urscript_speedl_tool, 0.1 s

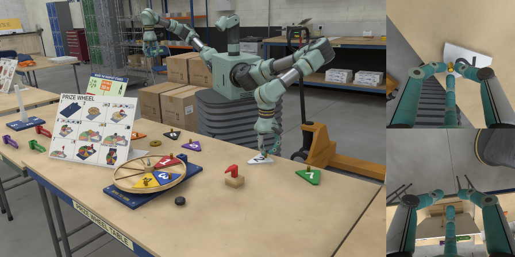R -283 274 2119, 0 100 0, 13 0 -99, 30, tips 0 -23 147, 20 12 147, -20 12 147. L 260 566 1203, 0 100 0, -63 0 -77, 17, tips 0 15 147, 15 -9 147, -14 -8 147. Base. Camera 1404, -2 35 94, 100 6 0

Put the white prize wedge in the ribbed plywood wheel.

speedl(in_tool([0.000, 0.000, 0.000, 0.00, 0.00, 0.00]), a=5) # right
rq_move(200) # right
set_thumb([0.000, 0.000, 0.000]) # right
set_index([0.000, 0.000, 0.000]) # right
set_middle([0.000, 0.000, 0.000]) # right
speedl(in_tool([0.000, -0.001, 0.031, 0.00, 0.00, 0.00]), a=5) # left
rq_move(246) # left
set_thumb([0.000, -0.052, -0.034]) # left
set_index([-0.064, 0.040, -0.048]) # left
set_middle([0.062, 0.037, -0.048]) # left
set_base([0.000, 0.000, 0.00])
